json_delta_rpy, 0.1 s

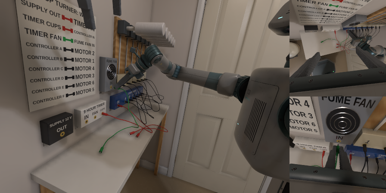R 708 -118 257, 71 0 -70, 0 -100 0, 11. L 593 163 514, 18 -49 -85, 0 -87 50, 128. Base. Camera 336 510 403, 31 -92 -25, -93 -34 10

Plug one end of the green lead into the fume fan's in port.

{"right": {"position": {"x": 4.5, "y": -0.2, "z": 0.0}, "grip": 0.00}}
